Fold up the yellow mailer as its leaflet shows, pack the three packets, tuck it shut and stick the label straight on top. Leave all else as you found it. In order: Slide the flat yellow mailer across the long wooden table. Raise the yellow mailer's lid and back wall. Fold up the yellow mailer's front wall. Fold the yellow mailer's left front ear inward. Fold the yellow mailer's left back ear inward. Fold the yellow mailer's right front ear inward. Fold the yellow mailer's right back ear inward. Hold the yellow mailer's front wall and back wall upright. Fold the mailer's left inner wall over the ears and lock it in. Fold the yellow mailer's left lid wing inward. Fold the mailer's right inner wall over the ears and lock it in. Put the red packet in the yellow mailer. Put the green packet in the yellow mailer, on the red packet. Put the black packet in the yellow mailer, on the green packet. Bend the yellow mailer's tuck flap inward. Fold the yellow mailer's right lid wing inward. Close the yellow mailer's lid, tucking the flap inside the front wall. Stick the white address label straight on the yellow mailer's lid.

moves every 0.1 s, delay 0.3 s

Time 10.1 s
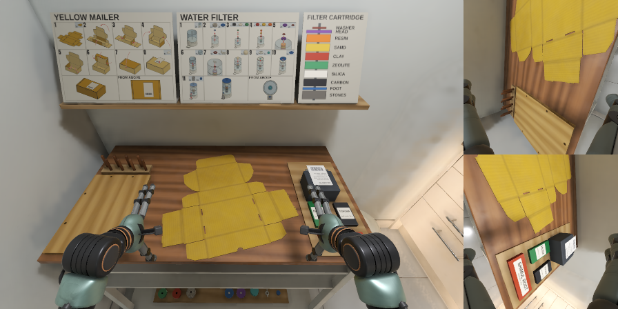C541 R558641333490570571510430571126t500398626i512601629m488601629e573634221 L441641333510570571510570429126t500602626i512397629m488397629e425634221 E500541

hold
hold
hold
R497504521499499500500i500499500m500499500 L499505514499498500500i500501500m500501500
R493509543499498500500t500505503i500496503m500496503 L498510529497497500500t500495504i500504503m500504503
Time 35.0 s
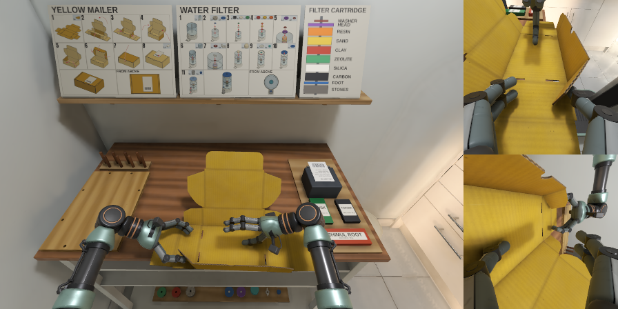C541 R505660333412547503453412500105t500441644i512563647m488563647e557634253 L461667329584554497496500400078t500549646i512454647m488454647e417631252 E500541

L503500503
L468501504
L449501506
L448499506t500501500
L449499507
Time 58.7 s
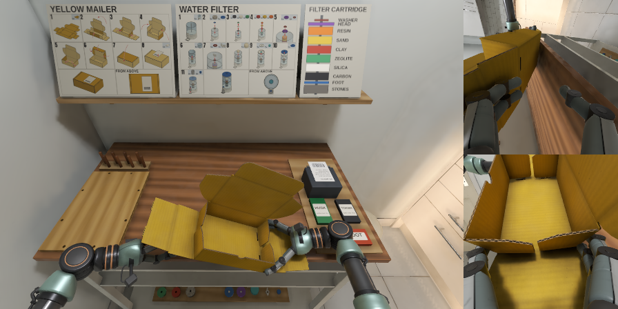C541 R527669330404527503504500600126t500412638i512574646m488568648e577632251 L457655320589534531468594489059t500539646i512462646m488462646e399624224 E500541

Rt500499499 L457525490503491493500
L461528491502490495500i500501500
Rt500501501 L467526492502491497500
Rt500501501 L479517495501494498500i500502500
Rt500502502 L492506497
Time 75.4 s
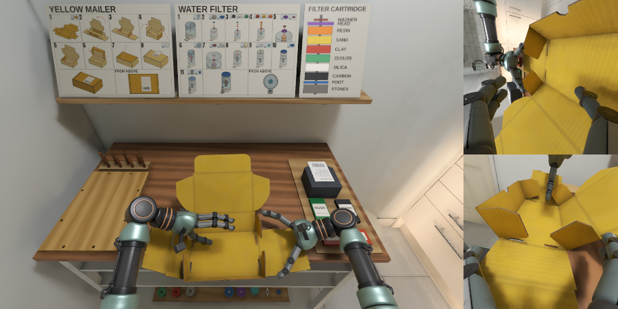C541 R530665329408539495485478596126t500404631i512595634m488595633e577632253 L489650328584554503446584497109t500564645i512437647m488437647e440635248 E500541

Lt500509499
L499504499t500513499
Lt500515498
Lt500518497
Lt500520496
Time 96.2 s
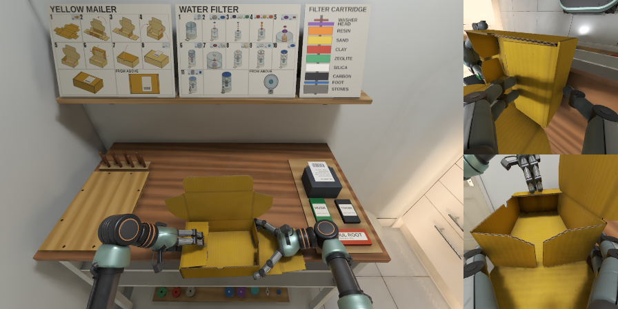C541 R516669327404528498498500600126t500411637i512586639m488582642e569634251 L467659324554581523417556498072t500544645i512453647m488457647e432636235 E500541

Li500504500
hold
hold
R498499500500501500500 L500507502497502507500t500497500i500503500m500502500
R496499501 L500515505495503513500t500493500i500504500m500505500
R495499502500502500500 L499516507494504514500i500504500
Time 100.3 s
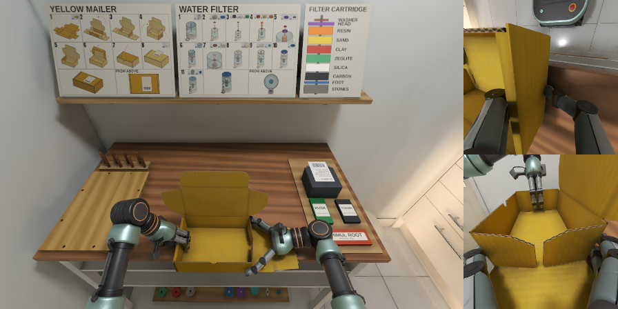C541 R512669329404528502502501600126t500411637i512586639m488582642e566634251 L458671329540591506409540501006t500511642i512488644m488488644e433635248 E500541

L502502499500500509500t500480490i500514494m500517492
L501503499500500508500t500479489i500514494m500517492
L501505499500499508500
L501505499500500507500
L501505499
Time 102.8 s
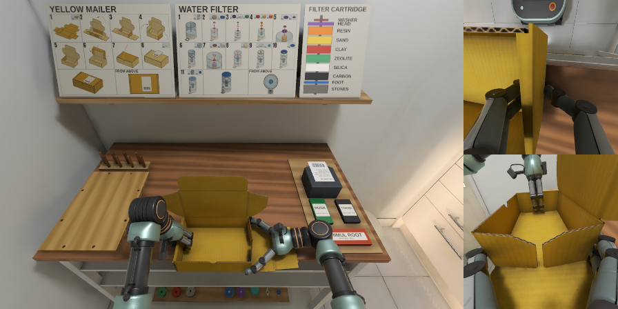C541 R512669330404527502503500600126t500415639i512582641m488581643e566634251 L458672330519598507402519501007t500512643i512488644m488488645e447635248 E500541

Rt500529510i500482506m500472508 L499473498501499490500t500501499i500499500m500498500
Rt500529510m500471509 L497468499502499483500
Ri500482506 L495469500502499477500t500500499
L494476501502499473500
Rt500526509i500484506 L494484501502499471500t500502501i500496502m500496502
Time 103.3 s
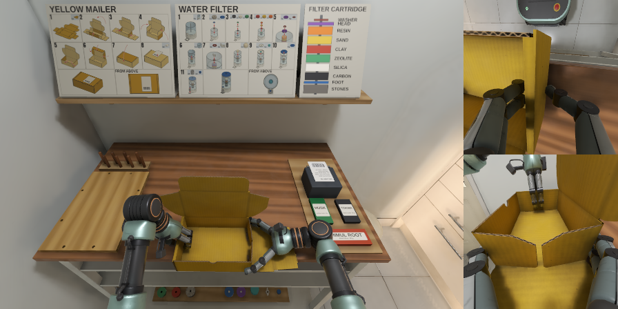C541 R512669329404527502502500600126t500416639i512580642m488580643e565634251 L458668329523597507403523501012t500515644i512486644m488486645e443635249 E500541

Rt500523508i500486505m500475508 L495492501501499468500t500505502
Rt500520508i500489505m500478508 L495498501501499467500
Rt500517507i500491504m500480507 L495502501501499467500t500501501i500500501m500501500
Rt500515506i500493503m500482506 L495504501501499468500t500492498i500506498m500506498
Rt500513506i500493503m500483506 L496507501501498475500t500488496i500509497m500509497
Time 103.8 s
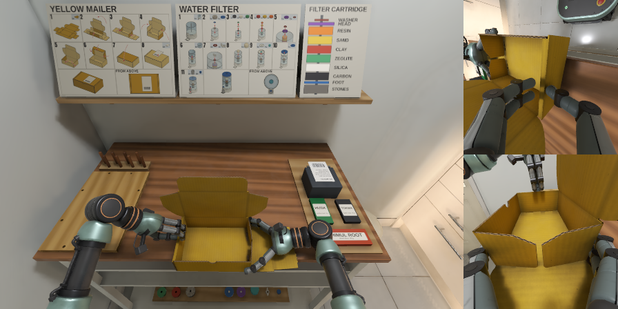C541 R512669330404528502503500600126t500416640i512580642m488580643e566634251 L457656330565575511424565501018t500518644i512483646m488482646e414631246 E500541

Rt500511506i500494503m500482507 L498512501t500492498i500506498m500505499
R500499499500500500500t500520508i500487505m500475508 L499516499t500505503i500496502m500496502
Rt500525509i500484506m500472509 L500517499500500500500t500509504i500494502
Rt500524508i500486505m500473508 L500516499t500508503i500497502m500496502
Rt500522508 L502512499t500502500
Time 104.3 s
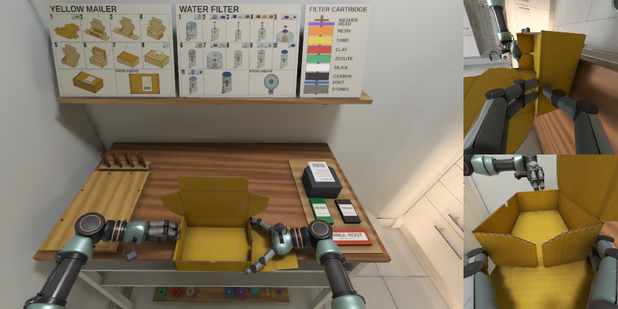C541 R512669330404528503503500600126t500415639i512581641m488580643e566634251 L455658331591540513459591500007t500512643i512488644m488488644e407628244 E500541

Rt500523509i500485506m500471509 Li500508500m500505500
Rt500525509i500483506m500469509 Li500511499m500508499
Ri500484506m500470509 Lt500502500i500511498m500507498
Rt500524509i500485506m500471509 L499495499i500512498m500508498
Ri500486505m500472508 L489478500497499503500t500503500i500512497
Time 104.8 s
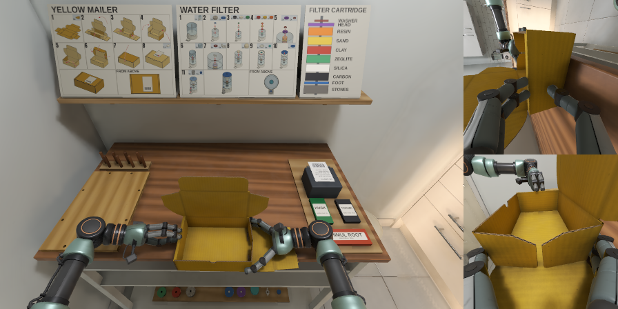C541 R512669330404528503503500600126t500416639i512580642m488580643e566634251 L453662332592538514462592501028t500519646i512473648m488475648e407628246 E500541

Rt500522508i500487505 L480468505491494502500t500503500i500510497m500505498
Rt500521508i500488505m500474508 L474470510483487501500t500501500i500502499m500500499
Ri500490504m500475508 L474479513478483501500t500504500i500493501m500493500
Rt500520508 L476484514476482501500t500501500i500495501m500497501
L478486515476481500500t500505500i500491501m500492501
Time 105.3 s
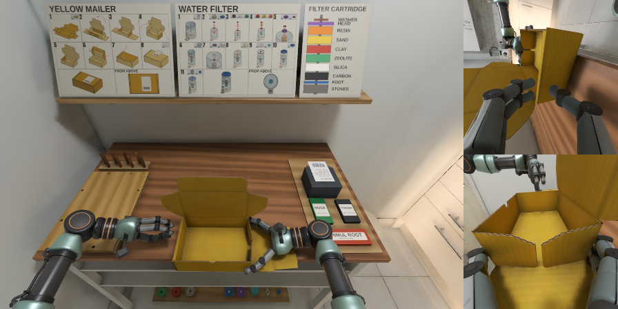C541 R512668330404528503503500600126t500415639i512579642m488579643e566634250 L447654333590540515461591491022t500522645i512484645m488483646e401625244 E500541

L479488515476481500500t500501500i500497500m500498500
L482488517477481500500t500506500i500493500m500493500
L487488519477481501500t500501500i500498500m500499500
L493489521476481501500t500506500i500493500m500493500
Rt500522508i500489504m500474508 L498490523476481500500t500501500i500499500m500499500
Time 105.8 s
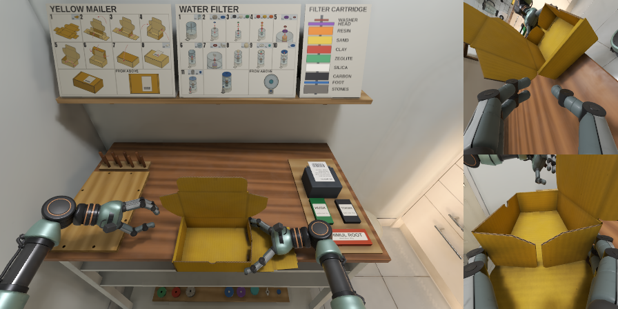C541 R512669330404528503503500600126t500415639i512580642m488579643e566634250 L436647340584549524469579447033t500526645i512476647m488476647e392619247 E500541

L501490524476481500500t500506500i500493500m500493500
Rt500523509i500488505m500472508 L502489525476481500500t500501500i500499500m500499500
Rt500525509i500487505m500470508 L504489527476481501500t500507500i500493500m500494500
Rt500527510i500485506m500468509 L508490529477482501500t500505500i500495500m500495500
Rt500526509i500486505m500470508 L521491525482487499500
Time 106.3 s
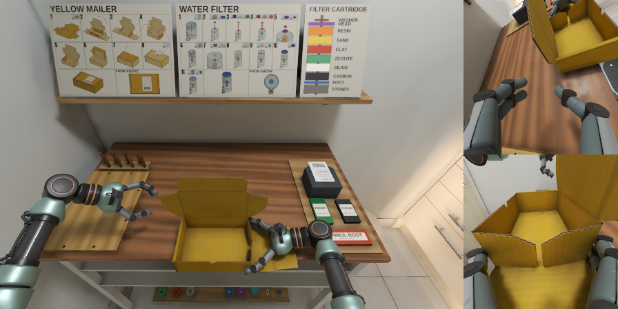C541 R512669330404528503503500600126t500416639i512579642m488579643e566634250 L432642352575560527493549413043t500531646i512471647m488470647e394618257 E500541

Rt500525509i500487505 L536494516490494497500
Rt500524509i500489504m500472508 L535497506497499497500
Rt500522509m500473508 L518497500
Ri500490504
Rt500519508i500492503m500476507
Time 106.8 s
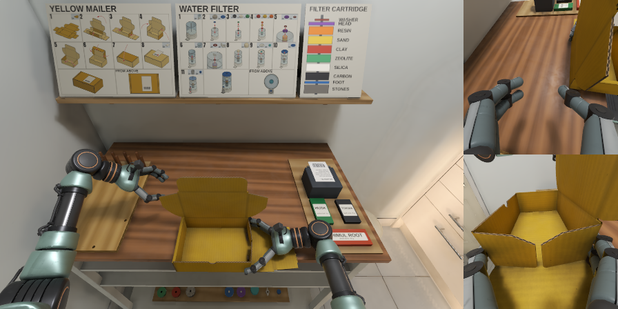C541 R512669329404528503503500600126t500415639i512579642m488579643e566634250 L440639364570568523516516403055t500537646i512464647m488464646e408617274 E500541

Rt500516507i500495502m500479507
Rt500514507i500497502m500480507
Rt500523509i500490504m500473508 L501499499
Rt500528510i500486505m500469508
Rt500529510i500485505
Rt500530510i500485505m500467508
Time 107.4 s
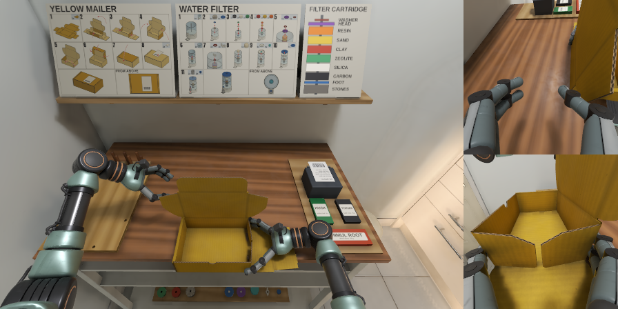C541 R512669329404528503503500600126t500414639i512580642m488579644e566634250 L444638365570567523516516403055t500537645i512464647m488464646e410618274 E500541

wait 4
R501500499
Rt500528510i500486505m500467509
hold
Rt500527510i500487505m500468509
Rt500526510i500488505
Rt500525509i500490504m500470508
R501500499 L500499491500501498500
Rt500523509i500490504m500471508 L498499479502502496500
Rt500525509i500489504m500469508 L499500470503503495500
Rt500527510i500488505m500468509 L502500468504504495500
L508501471503506493500
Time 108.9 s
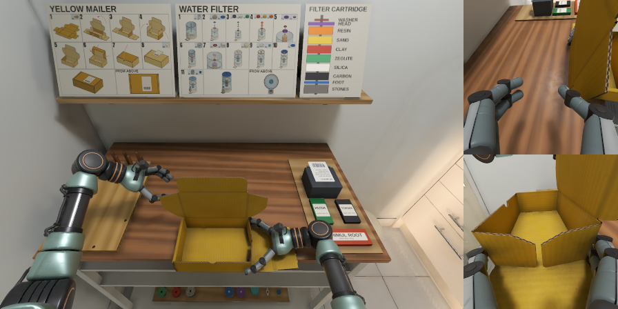C541 R512669329404528503503500600126t500415639i512579642m488579644e566634250 L444638363572566522515516403055t500537645i512464647m488464646e410618274 E500541

Rt500528510i500487505m500467509 L513503475501507489500
L519503481498505486500
L521503486495502484500i500501500m500501500
Rt500527510i500489504m500468508 L526503490493500485500
L529503492494498487500t500501501
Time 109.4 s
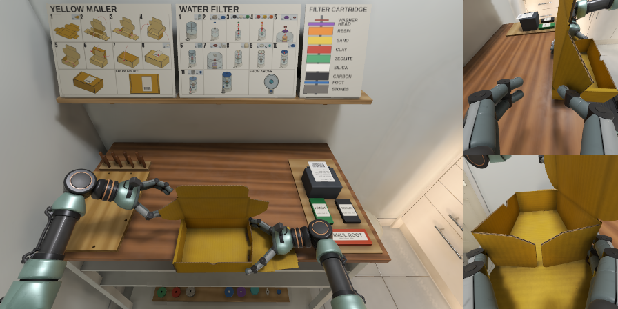C541 R512669330404528502502500600126t500415639i512579642m488579644e566634251 L447639350580557519510519402055t500536645i512464647m488464646e403622261 E500541

L531502495497498490500t500500501
Rt500526510i500490504m500469508 L528503496500499493500t500495500i500504500m500504500
L523503499t500490498i500508499m500508499
L516501501501500498500t500484496i500513498m500513498
L510499502t500488497i500511498m500511498
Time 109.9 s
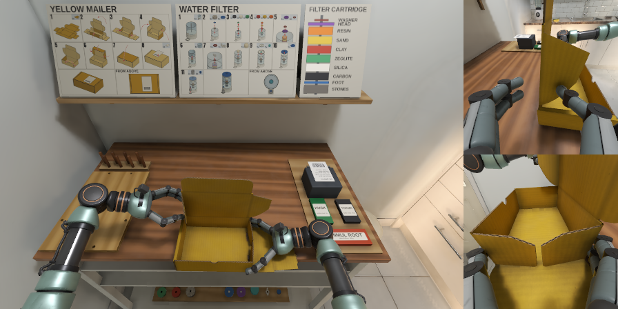C541 R512669330404528502502500600126t500415639i512579642m488579644e566634251 L460640345592537515513508401051t500533645i512465647m488465647e409626258 E500541

L507500502t500497500i500503500m500503500
L504499502t500500502i500501501m500501501
L502499501i500501501m500501501
Rt500527510i500489505m500467509 Lt500499501i500502500
Lt500505502i500499501m500499501
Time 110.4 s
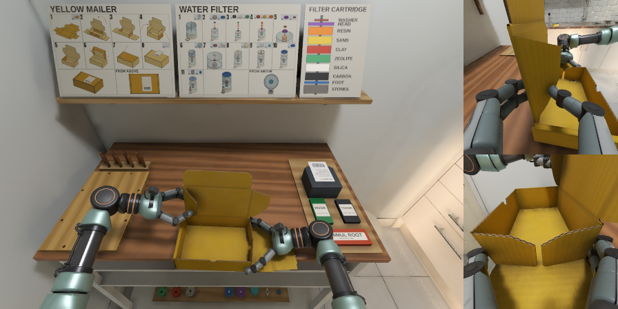C541 R512669330404528503503500600126t500415639i512579642m488579644e566634250 L466641346593534515513509401026t500520643i512476645m488477645e415628258 E500541

Lt500504502i500499501m500499501
Li500508501m500508501
Rt500525509i500489504m500468508 Li500512500m500512500
Lt500499500i500512500m500512500
Rt500524509i500490504 Lt500494498i500500498m500500498
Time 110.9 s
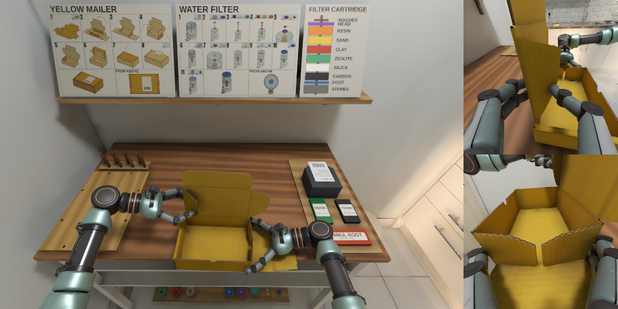C541 R512669330404527503503500600126t500415639i512580642m488579644e566634250 L466641346593534515513509401030t500523645i512476647m488476647e415628258 E500541

L502499502497498500500t500491497
Rt500527510i500489505m500466509 L501499505492496499500t500486496i500502498m500502498
L501499508488495498500t500489498i500506499m500505499
L500499509487495498500i500507499
L500498505i500505499m500505499
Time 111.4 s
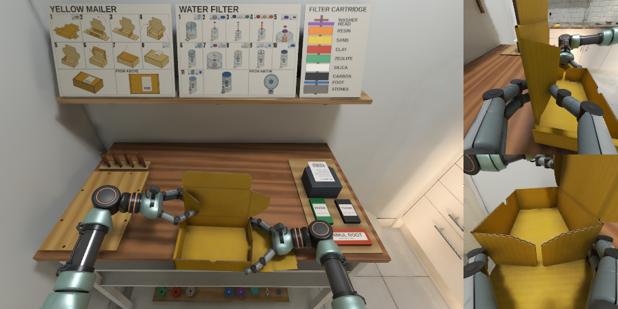C541 R512669330404527503503500600126t500415639i512580642m488579644e566634250 L467641346593534515514508401021t500522645i512483646m488484646e416628258 E500541

L500499498502500500500t500494498i500503499m500505499
Rt500525509i500489504m500466509 L500499493509503502500t500492497i500503499
L500499492511504502500t500492497i500504499m500504499
Rt500524509i500490504m500467509 L499499494508503502500t500492497i500505499m500505499
L499499496504502501500i500506498m500506498
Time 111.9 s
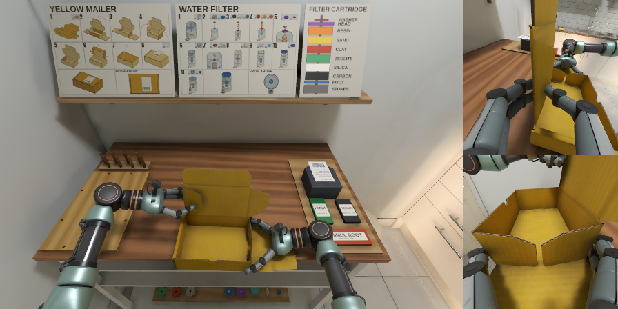C541 R512669330404527504504500600126t500416639i512580642m488579644e566634250 L467641348593534516518496402008t500514644i512489645m488489645e416628260 E500541

L498499498t500497499i500502499m500502499
Lt500501500i500499500m500499500
Rt500525509i500489504m500466509 L497499499t500502500i500498500m500498500
L496498499t500500499i500500499m500500499
L494498498t500500499i500499500m500499500
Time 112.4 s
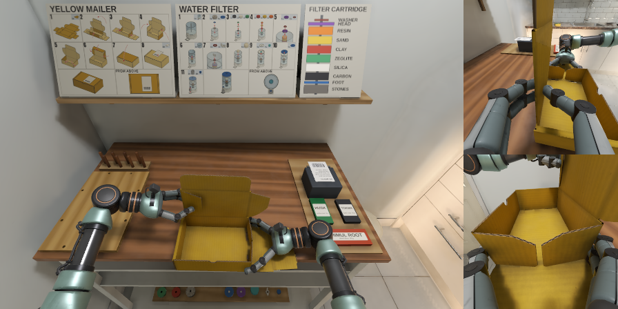C541 R512669330404527503503500600126t500416639i512580642m488579644e566634250 L466641347592535515514506401004t500511644i512490645m488490645e415628258 E500541

L492499498
Rt500527510i500489505m500464509 L489499498t500510501i500489501m500488501
L486499497t500513501i500486501m500486501
L484499497t500513501i500487501
L480500497t500514500i500492500m500492500
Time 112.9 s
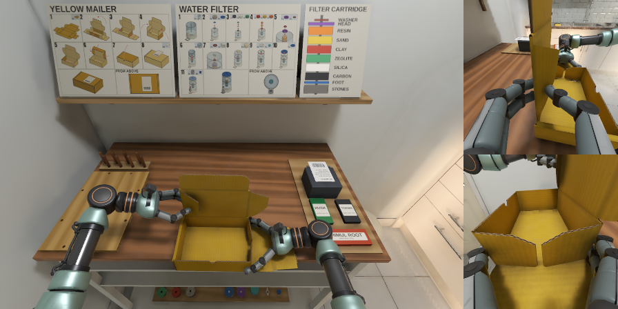C541 R512669330404528503503500600126t500416639i512580642m488579644e566634251 L463641346592535515514506401012t500516644i512487645m488487646e414628258 E500541

Rt500525509i500490504m500465509 L478499497t500513500i500493500m500493500
L475499497t500507500
Rt500523509i500491504m500467509 L479501495t500505500i500490500m500491500
Ri500492503 L485504494500501499500t500500501i500495500m500495500
L491507493t500506500i500489500m500489500
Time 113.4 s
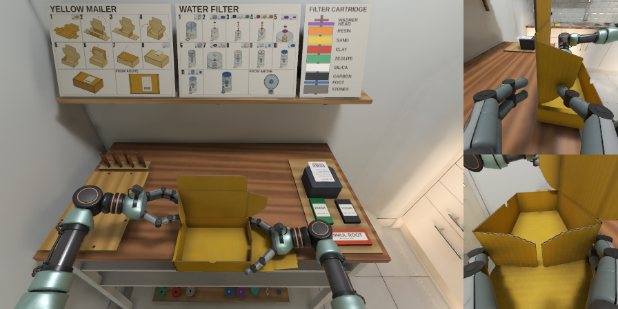C541 R512669330404528503503500600126t500415639i512580642m488579644e566634251 L455641346593535515514506401046t500535645i512472646m488472646e406625257 E500541

L492507493500502499500t500502500i500496500m500496500
L492507492499502499500t500508500i500491500m500491500
Rt500525509i500491503m500466508 L492507493499502499500t500503500i500497500m500497500
Rt500528510i500489504m500463509 L493507493t500508500i500492500m500491500
Rt500529510i500488505m500462509 L493507493500502499500i500497500m500497500
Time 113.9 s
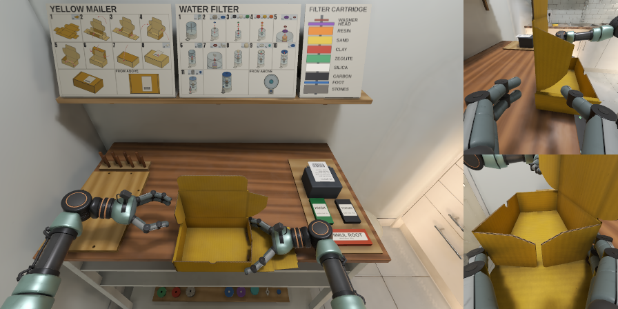C541 R512669330404528503503500600126t500415639i512580642m488579644e566634251 L446644343593533513513505401063t500541645i512461646m488461646e402623256 E500541

L492507492t500508500i500492500m500492500
L492507492499502500500t500506500i500496500m500497500
L493507492499502500500t500506500i500491500m500492500
L494508493499502499500t500507500i500495500m500495500
Rt500527510i500490504m500464509 L495508493500502499500i500493500m500492500
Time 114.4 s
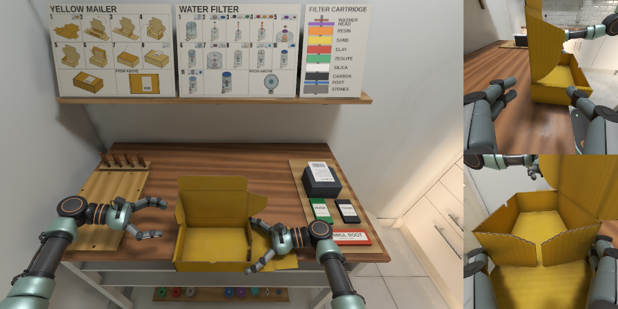C541 R512669330404528503503500600126t500415639i512579642m488579644e566634251 L442647340594532511510504401079t500550645i512453646m488453647e400622255 E500541

Rt500525509i500491503m500465508 L496508493500502499500t500508500i500494500m500494500
L498508493499502499500t500504500i500494500m500494500
Rt500523509i500493503m500468509 L500509493499502499500t500508500i500493500m500493500
Rm500467509 L501510493t500504500i500494500m500494500
Rt500526509i500492503m500465508 L501510493500502500500t500505501i500492500m500492500
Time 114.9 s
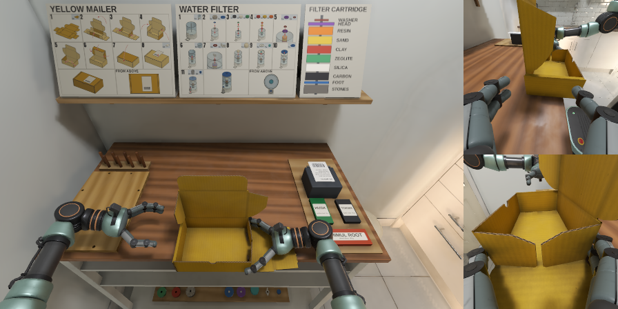C541 R512669330404528503503500600126t500415639i512579642m488579644e566634251 L439652336595531507507503400099t500559646i512443647m488443647e399622255 E500541

L502511493499502500500t500504500
L503510494499502499500t500508500i500492500m500492500
Rt500528510i500490504m500463509 L505510494499502499500t500506500
Rt500529510i500489504m500462509 L505510495500502499500t500508497i500495498m500495498
L506509495500502500500t500505498i500495498m500495498
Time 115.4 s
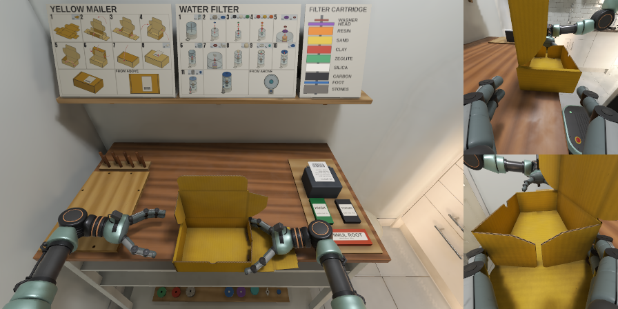C541 R512669330404528503503500600126t500415639i512579642m488579644e566634251 L439658333595530503503501400120t500569646i512432647m488432647e401623255 E500541

L506509495t500508496i500493497m500493497
L507508495500501500500t500506497i500492497m500492497
L508507496500501499500t500506497i500492496m500492496
Rt500528510i500491504m500463509 L510506497t500505497i500494496m500494496
L511505499t500506496i500493495m500493495
